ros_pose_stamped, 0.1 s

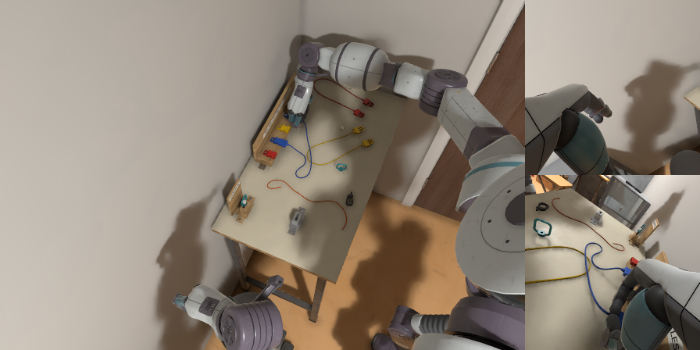R 685 -545 809, 2 0 -100, 7 100 0, 0, tips 28 45 131, 29 69 134, 9 53 87. L 549 242 1131, 0 0 -100, -100 0 0, 119, tips 21 14 152, 30 -130 154, 6 -130 154. Base. Camera 314 372 2130, 26 -43 -87, -90 -44 -5
right_pose: {position: {x: 0.6846, y: -0.5452, z: 0.8094}, orientation: {x: 0.035, y: 0.999, z: 0.000, w: 0.009}}
right_gripper: {position: 0.0000}
right_thumb: {thumb_x: 0.0281, thumb_y: 0.0449, thumb_z: 0.1313}
right_index: {index_x: 0.0287, index_y: 0.0687, index_z: 0.1340}
right_middle: {middle_x: 0.0085, middle_y: 0.0531, middle_z: 0.0873}
left_pose: {position: {x: 0.5486, y: 0.2415, z: 1.1315}, orientation: {x: -0.707, y: 0.707, z: -0.001, w: 0.001}}
left_gripper: {position: 0.1190}
left_thumb: {thumb_x: 0.0214, thumb_y: 0.0135, thumb_z: 0.1519}
left_index: {index_x: 0.0300, index_y: -0.1296, index_z: 0.1536}
left_middle: {middle_x: 0.0058, middle_y: -0.1301, middle_z: 0.1545}
base: {forward: 0.0000, left: 0.0000, turn_left: 0.000}

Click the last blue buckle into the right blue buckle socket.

right_pose: {position: {x: 0.6824, y: -0.5459, z: 0.8104}, orientation: {x: 0.039, y: 0.999, z: 0.003, w: 0.007}}
right_gripper: {position: 0.0225}
right_thumb: {thumb_x: 0.0241, thumb_y: 0.0279, thumb_z: 0.1343}
right_index: {index_x: 0.0247, index_y: 0.0897, index_z: 0.1350}
right_middle: {middle_x: 0.0085, middle_y: 0.0545, middle_z: 0.0929}
left_pose: {position: {x: 0.5506, y: 0.2412, z: 1.1301}, orientation: {x: -0.707, y: 0.707, z: 0.000, w: 0.000}}
base: {forward: 0.0005, left: -0.0001, turn_left: 0.001}
